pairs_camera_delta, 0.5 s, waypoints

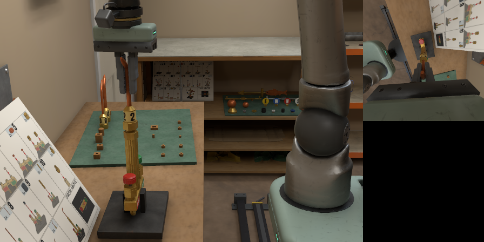R -104 -66 926, 2 94 35, -98 -5 18, 8. Base. Camera 549, -2 -94 -35

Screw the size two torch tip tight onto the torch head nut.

position x=+0 y=+1 z=-1 rotation rx=-1.1 ry=-63.8 rz=-23.5 grip=-8 | base forward=+0 left=+0 turn_left=+0.0
